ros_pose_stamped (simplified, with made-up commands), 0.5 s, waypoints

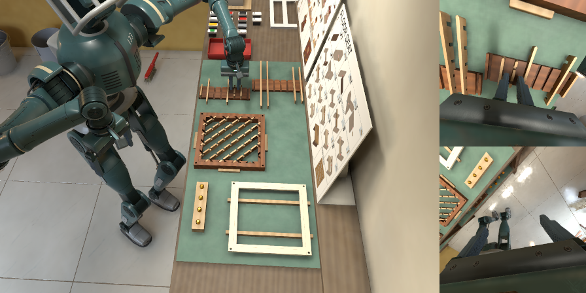R 360 -298 1188, 0 0 -100, 0 -100 0, 110. L 341 363 910, -1 0 -100, -87 -49 0, 18. Base. Camera 972 -673 2057, -35 51 -79, 84 55 -2
right_pose: {position: {x: 0.3602, y: -0.2977, z: 1.1877}, orientation: {x: -1.000, y: 0.001, z: 0.000, w: 0.000}}
right_gripper: {position: 0.1100}
left_pose: {position: {x: 0.3413, y: 0.3627, z: 0.9099}, orientation: {x: 0.864, y: -0.503, z: -0.003, w: 0.000}}
left_gripper: {position: 0.0178}
base: {forward: 0.0000, left: 0.0000, turn_left: 0.000}

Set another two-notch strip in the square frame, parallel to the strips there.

right_pose: {position: {x: 0.3603, y: -0.2978, z: 1.1877}, orientation: {x: -1.000, y: 0.001, z: 0.000, w: 0.000}}
left_pose: {position: {x: 0.3406, y: 0.3609, z: 0.8950}, orientation: {x: 0.864, y: -0.504, z: -0.003, w: 0.000}}
base: {forward: -0.0001, left: -0.0003, turn_left: 0.000}
